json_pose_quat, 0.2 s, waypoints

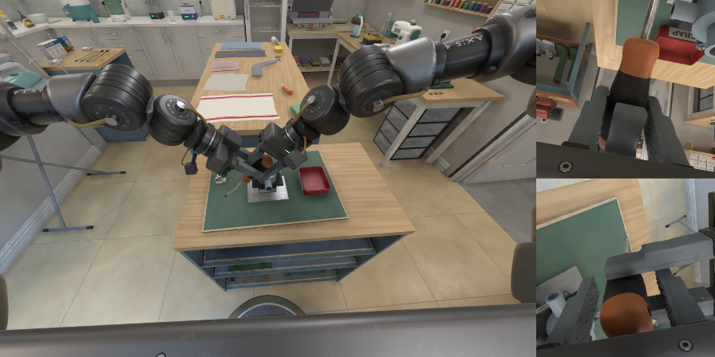R 439 14 234, 0 66 -75, 0 75 66, 52. L 439 11 240, 0 -75 -66, 100 0 0, 33. Base. Head -2 50. Camera 128 -3 568, 65 -3 -76, -4 -100 0
{"right": {"position": [0.439, 0.014, 0.234], "rotation": [0.001, 0.002, -0.936, -0.353], "gripper": 0.052}, "left": {"position": [0.439, 0.011, 0.240], "rotation": [0.291, 0.643, 0.645, -0.292], "gripper": 0.033}, "base": [0.000, 0.000, 0.000], "head": [-0.041, 0.869]}

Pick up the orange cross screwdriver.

{"right": {"position": [0.439, 0.017, 0.231], "rotation": [0.000, 0.002, -0.936, -0.353]}, "left": {"gripper": 0.001}}
